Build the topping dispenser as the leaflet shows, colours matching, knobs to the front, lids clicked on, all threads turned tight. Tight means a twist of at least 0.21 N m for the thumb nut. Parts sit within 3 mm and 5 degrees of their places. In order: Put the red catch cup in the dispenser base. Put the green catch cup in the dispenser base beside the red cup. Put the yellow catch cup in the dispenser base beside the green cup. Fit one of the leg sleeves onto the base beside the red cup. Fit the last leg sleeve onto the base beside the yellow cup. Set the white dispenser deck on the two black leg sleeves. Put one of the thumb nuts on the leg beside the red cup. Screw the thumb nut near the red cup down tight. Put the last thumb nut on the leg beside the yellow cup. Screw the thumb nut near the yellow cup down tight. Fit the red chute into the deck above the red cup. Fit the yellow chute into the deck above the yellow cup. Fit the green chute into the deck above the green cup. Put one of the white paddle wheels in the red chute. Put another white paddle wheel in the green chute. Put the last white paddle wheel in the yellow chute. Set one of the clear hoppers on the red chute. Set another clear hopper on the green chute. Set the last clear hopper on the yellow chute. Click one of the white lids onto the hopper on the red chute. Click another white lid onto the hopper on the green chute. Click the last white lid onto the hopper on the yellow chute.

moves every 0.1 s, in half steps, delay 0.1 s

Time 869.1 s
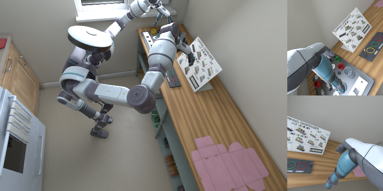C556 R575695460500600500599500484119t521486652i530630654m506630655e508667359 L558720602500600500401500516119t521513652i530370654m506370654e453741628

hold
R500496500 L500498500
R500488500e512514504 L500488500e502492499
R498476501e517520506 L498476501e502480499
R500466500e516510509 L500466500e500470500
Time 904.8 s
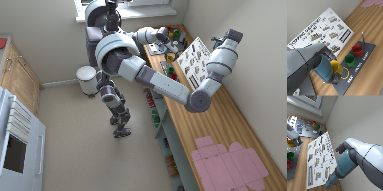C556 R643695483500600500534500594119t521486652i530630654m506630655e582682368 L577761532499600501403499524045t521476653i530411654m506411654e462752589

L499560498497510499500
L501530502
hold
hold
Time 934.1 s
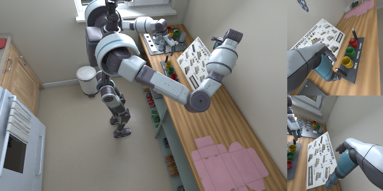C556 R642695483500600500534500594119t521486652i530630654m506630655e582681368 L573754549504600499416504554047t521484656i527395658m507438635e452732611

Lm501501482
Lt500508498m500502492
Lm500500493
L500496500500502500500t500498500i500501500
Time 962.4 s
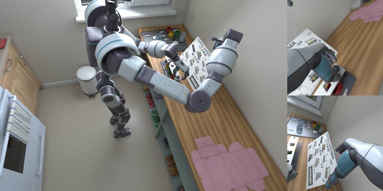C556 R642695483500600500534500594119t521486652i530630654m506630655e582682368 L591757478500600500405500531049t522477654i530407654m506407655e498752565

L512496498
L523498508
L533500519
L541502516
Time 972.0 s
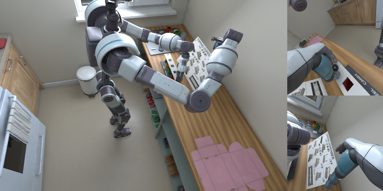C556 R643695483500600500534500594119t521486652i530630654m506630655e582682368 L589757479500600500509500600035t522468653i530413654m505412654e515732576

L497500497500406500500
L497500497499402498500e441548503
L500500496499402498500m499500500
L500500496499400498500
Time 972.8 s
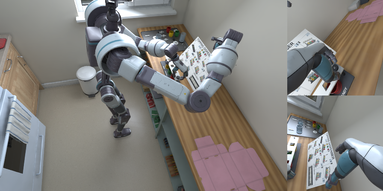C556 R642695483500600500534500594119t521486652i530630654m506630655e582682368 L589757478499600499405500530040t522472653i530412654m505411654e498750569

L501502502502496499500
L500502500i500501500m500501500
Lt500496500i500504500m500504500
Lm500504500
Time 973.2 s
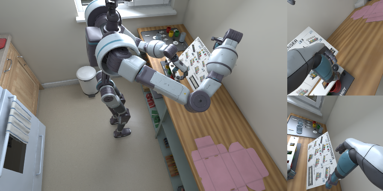C556 R642695483500600500534500594119t521486652i530630654m506630655e582682368 L589757478500600499403500526039t522472653i530412654m505412654e498751567

Li500505500m500504500
Lt499497500i500504500m500504500
Li500505500m500504500
Lt500497500i500505500m500504500
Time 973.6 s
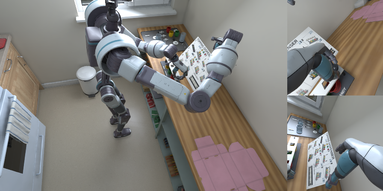C556 R642695483500600500534500594119t521486652i530630654m506630655e582682368 L589757478500600500403500526029t521467653i530418654m505417654e498751567

Lt500497500i500505500m500505500
Lt500497500i500501500m500505500
Lt500500501i500499500m500505500
Lt500497500i500504499m500501500
Lt501488497i500510497m501503498
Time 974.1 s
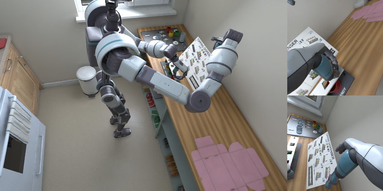C556 R643695483500600500534500594119t521486652i530630654m506630655e582682368 L589757478500600500403500526024t521466653i530421655m505422655e498751567

Lt501486496i500511497
Lt502484496i500511497m501505498
L500500500500504500500t501484495i499511497
L498500501500526500500t502482495i499512497m500507498
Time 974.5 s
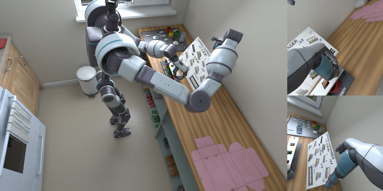C556 R642695483500600500534500594119t521486652i530630654m506630655e582682368 L589757478500600500404500526020t522463653i531423654m506422654e498751567

L499500503500548500500
L499500503500560500500t501482495i499513496m500508497
L499500503500564500500t501479494i499515495
L499500503498564501500t500477493i499516495m501508497
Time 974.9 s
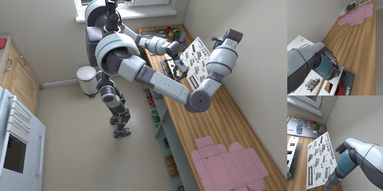C556 R642695483500600500534500594119t521486652i530630654m506630655e582682368 L589757478500600501418500558019t523463653i530424655m505423654e499747573

L499500503498564501500t500476492i499517494
L499500503499564503500
L499500503499562503500e531470507
L501500502498562501500
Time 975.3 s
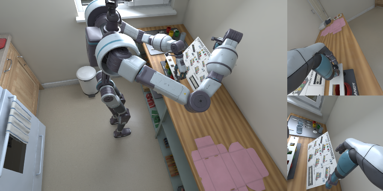C556 R642695483500600500534500594119t521486652i530630654m506630655e582682368 L589757478500600500453500588018t524462653i530424655m505423654e504739580

L499500503500564500500
L500500504501564502500t498479493i500515495m501507497
L501500502501564502500t497477492i500517494m501508497
L499500503501564502500
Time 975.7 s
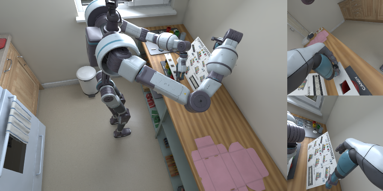C556 R643695483500600500534500594119t521486652i530630654m506630655e582682368 L589757479500600500498500600017t526461653i530423655m505424654e511733579

L499500503501564502500t494478493
L499500503503564501500
L499500503502564499500t492479493
L499500503502564499500
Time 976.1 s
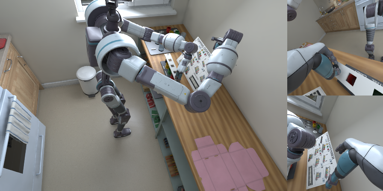C556 R643695483500600500534500594119t521486652i530630654m506630655e582682368 L589757479500600499543500590016t528460653i530424655m505424654e521727573

L501500504503560501500t490480493e553446477
L505500502503540501500
Lt489481493i499511496m501510496
hold
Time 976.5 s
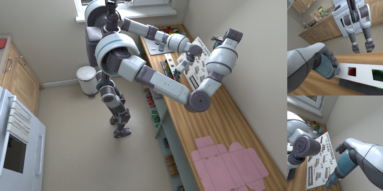C556 R642695483500600500534500594119t521486652i530630654m506630655e582681368 L588757480500600499571501571012t528458652i530428654m505423655e530719569

hold
Lt493487496i500509497m501508497
Lt497495499i500503499m501503499
Lt500501500i500499500m500499500
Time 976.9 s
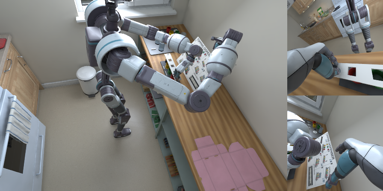C556 R642695483500600500534500594119t521486652i530630654m506630655e582682368 L588757480500600500571501570013t528459652i530428654m505423655e530719569

hold
Lt499501500m500499500
Lt498501500i500500499m500499500
Lt498503500i500498500m500497500
Lt496508500i500491500m501493499
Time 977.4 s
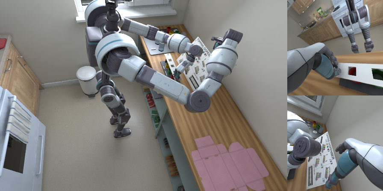C556 R642695483500600500534500594119t521486652i530630654m506630655e582682368 L589757480500600500571501570017t529460653i531425654m504421655e530719569

Lt494514500i499485500m501489499
Lt494511500i499485500m501493500
Lt496505500i499494500
hold
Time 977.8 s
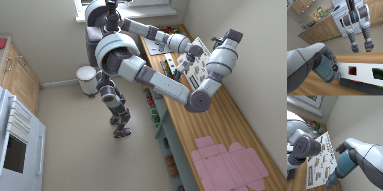C556 R643695483500600500534500594119t521486652i530630654m506630655e582682368 L589757480500600500571500570042t523473653i530410654m506411654e530719568

L500498500i500502501e501492504
L500482500
L501462502500498500500
L500440504500490500500
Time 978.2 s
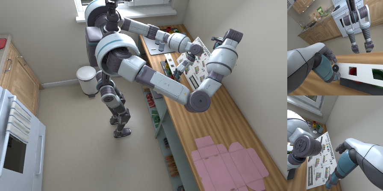C556 R643695483500600500534500594119t521486652i530630654m506630655e582681368 L589754480500600500571500570041t522473653i530411655m506411655e531717569

L501422513500480500500i500503500m500502500
L503410535500470500500t500497501i500504500m500504500
L506412560498462501500t500495500i500505499m500502500
L508424581498460501500t499500500i500501500m500501500
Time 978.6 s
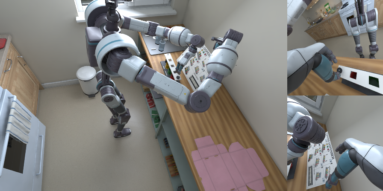C556 R643695483500600500534500594119t521486652i530630654m506630655e582681368 L590738485500600501558499581037t522471653i530414655m506414655e530712574

L508436593498460501500t499499500m500501500e459472578
L509448601500460500500
L510458608500460500500t500499500
L510468610501462502500
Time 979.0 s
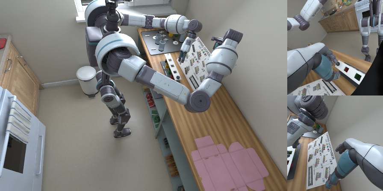C556 R643695483500600500534500594119t521486652i530630654m506630655e582682368 L591725505501600500531500595035t521470653i530415655m506415655e522707590

L510472610500462500500
L510476610500462500500
L509478612500460500500
L510478614500460500500e438478556
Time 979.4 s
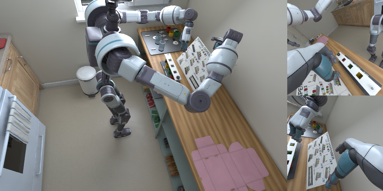C556 R642695483500600500534500594119t521486652i530630654m506630655e582682368 L594719528500600500503500600034t521469653i530415655m506415655e509704604

L510478614500462500500e441474553
L511478612500462500500
L510480610502460499500
L511480612502460499500
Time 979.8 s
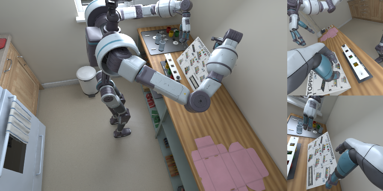C556 R642695483500600500534500594119t521486652i530630654m506630655e582682368 L596714552500600499474501597034t521469653i530415655m506415655e497699615

L509480612502462499500
L509484612500462500500
L510490614500460500500
L510496614502460499500e454480524
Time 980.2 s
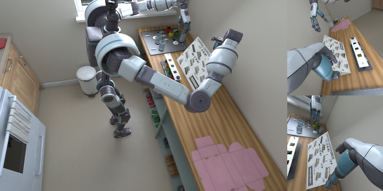C556 R642695483500600500534500594119t521486652i530630654m506630655e582682368 L598711576499600499447500585034t521469653i530415655m506415655e486696622

L510504614502460499500e457480523
L511510612502460499500
L510524610502462499500
L510534608502462499500
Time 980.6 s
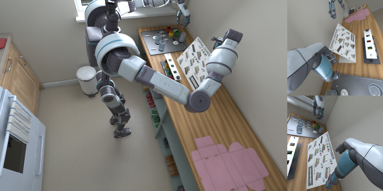C556 R642695483500600500534500594119t521486652i530630654m506630655e582682368 L600712600499600499425500566034t521469653i530415655m506415655e478692626

L508544604502460499500
L509558595502460499500
L508570587503460497500
L506584577504462499500e471516503
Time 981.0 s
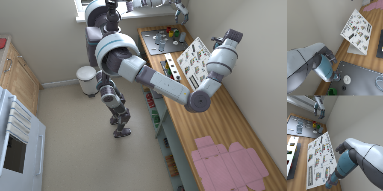C556 R642695483500600500534500594119t521486652i530630654m506630655e582682368 L602722622499600499409500541034t521469653i530415655m506415655e472693628

L506594566502462499500e476520499
L506602554502460499500e479526495
L504608543502460499500e480532493
L503612531502462499500e484536491
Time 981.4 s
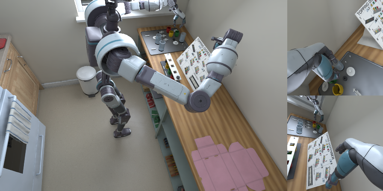C556 R642695483500600500534500594119t521486652i530630654m506630655e582681368 L603742636499600499401499513034t521469653i530415655m506415655e467697627

L502614523502462499500
L501616514502462499500
L502610506503464497500
L502592499504472499500
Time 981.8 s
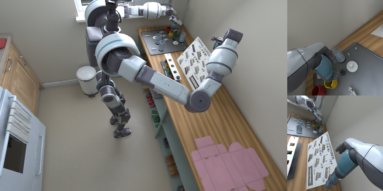C556 R643695483500600500534500594119t521486652i530630654m506630655e582682368 L604765641499600499401499485034t521469653i530415655m506415655e465705625

L501568497502482499500
L501536497502490499500
L499516496
hold
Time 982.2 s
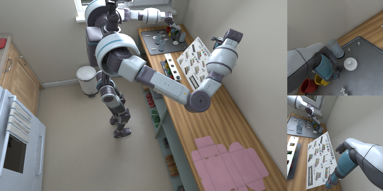C556 R643695483500600500534500594119t521486652i530630654m506630655e582682368 L604777641500600500404500472034t521469653i530415655m506415655e465712622

hold
L500514500
L503528501
L502534499
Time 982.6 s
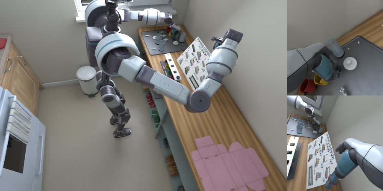C556 R642695483500600500534500594119t521486652i530630654m506630655e582682368 L604779641500600500404500473034t521469653i530415655m506415655e465712622

L502528499
L500518500
hold
hold
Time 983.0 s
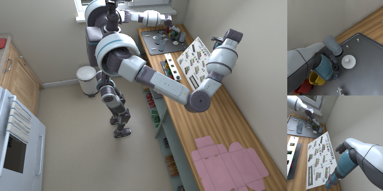C556 R642695483500600500534500594119t521486652i530630654m506630655e582682368 L604783641500600500404500473034t521470653i530415655m506415655e466714620

Lt500499500i500503500m500502500
Lt500496500i500506500m500505500
Li500506500m500505500
Lt500496500i500507500m500505500
Lt500496500i500507499m500505500
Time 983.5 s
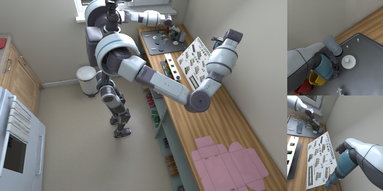C556 R642695483500600500534500594119t521486652i530630654m506630655e582682368 L604783641500600500404500473028t521467653i529418655m506419655e466714620

Lt500496500i500508499m500505500
Lt500501500i500502499m500505500
Lt500496499i500504499m500501499
Lt501488497i500509497m500503498
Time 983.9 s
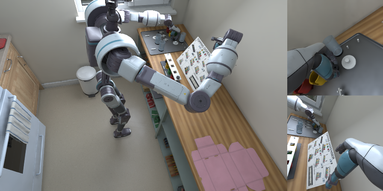C556 R642695483500600500534500594119t521486652i530630654m506630655e582682368 L604783641500600500404500473022t521466654i530422655m506424655e466714620

Lt502479495i500514496m500505498
L500502500t502477493i500515495m500506497
L500486500
L499466496m501507497
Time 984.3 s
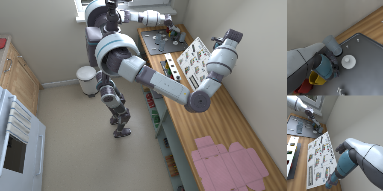C556 R642695483500600500534500594119t521486652i530630654m506630655e582682368 L604783641500600500404500473020t521464653i530424655m505424654e466714620

L495436481t504479494i499515495e485472517
L488420458500502500500e478466521
L481416439
L475426424498502501500
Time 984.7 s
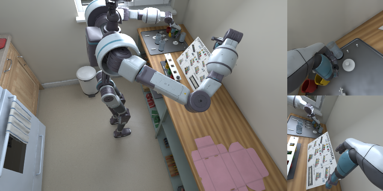C556 R643695483500600500534500594119t521486652i530630654m506630655e582681368 L603772637500600501404501473019t520463653i531424655m506424654e463710624

L474432416
L473434414498502501500
L474438411
L472438412499502503500
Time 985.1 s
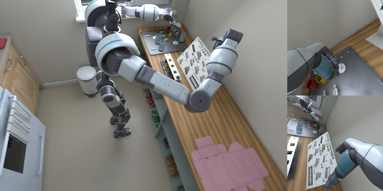C556 R642695483500600500534500594119t521486652i530630654m506630655e582682368 L597757620501600501403501474019t520463653i531424655m506424654e457706626

L474436411
L474436411498502501500t505479494i498515495
L472438412498502501500e505484507
L472440412
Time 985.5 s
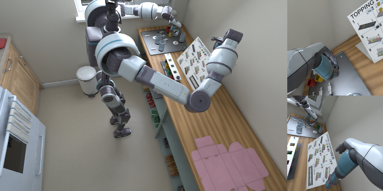C556 R642695483500600500534500594119t521486652i530630654m506630655e582682368 L591743602501600501403501475019t520463653i531424655m506424654e455703628

L472440410499504503500
L473442408
L471450404
L470460400498502501500
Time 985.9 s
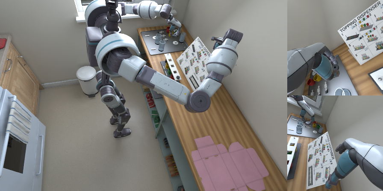C556 R642695483500600500534500594119t521486652i530630654m506630655e582682368 L585731583500600501403501477019t521463653i530423655m506425654e458701628

L468478396
L468498396499502503500e538518483
L473532408499502503500
L477562425
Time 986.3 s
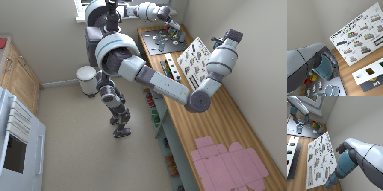C556 R642695483500600500534500594119t521486652i530630654m506630655e582682368 L578726561501600501403501478019t521463653i530423655m506425654e466704625

L482590449499502503500
L490596469
L495582487500502500500
L496560495
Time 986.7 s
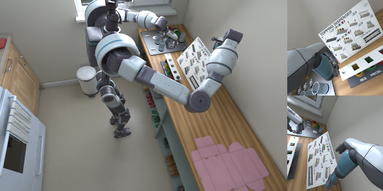C556 R643695483500600500534500594119t521486652i530630654m506630655e582682368 L575742549500600500402500479019t521463653i530423655m506425654e466714621

L499530498
hold
L500502500
hold
